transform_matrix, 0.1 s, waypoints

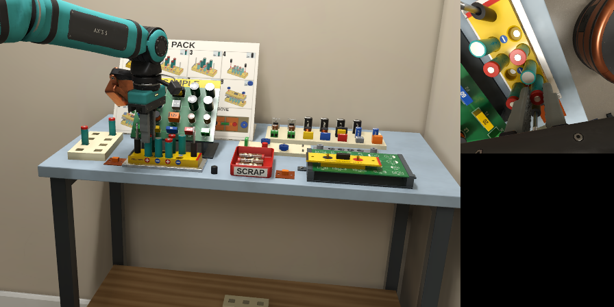R 549 -206 926, 0 0 -100, -98 22 0, 17. Camera -696 -525 1312, 94 9 -32, 10 -99 3
matrix: -0.215 -0.977 0.003 0.549 -0.977 0.215 -0.003 -0.206 0.002 -0.004 -1.000 0.926; gripper: 0.017

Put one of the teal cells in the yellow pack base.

matrix: -0.215 -0.977 0.005 0.549 -0.977 0.215 -0.003 -0.206 0.002 -0.005 -1.000 0.917; gripper: 0.000
